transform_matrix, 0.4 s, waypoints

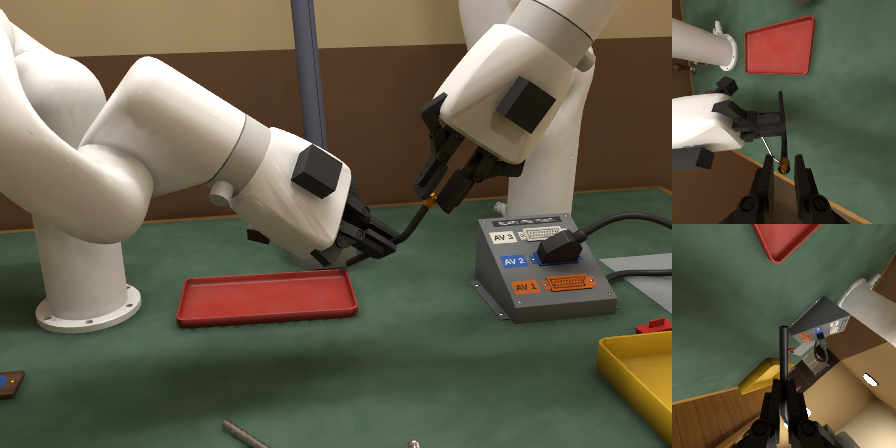R 286 -38 961, 5 81 -59, -66 47 59, 7. L 321 26 1023, -15 -53 -83, 11 83 -55, 21. Camera 891 -279 1214, -89 30 -35, 33 95 -2
right matrix: -0.754 -0.655 0.050 0.286 -0.356 0.472 0.807 -0.038 -0.552 0.590 -0.589 0.961; gripper: 0.007
left matrix: -0.983 0.107 -0.151 0.321 0.172 0.831 -0.530 0.026 0.069 -0.546 -0.835 1.023; gripper: 0.021

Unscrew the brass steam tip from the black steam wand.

right matrix: -0.753 -0.656 0.051 0.287 -0.355 0.471 0.807 -0.037 -0.553 0.590 -0.588 0.961; gripper: 0.000
left matrix: -0.636 0.755 -0.158 0.321 0.699 0.478 -0.532 0.025 -0.326 -0.449 -0.832 1.021
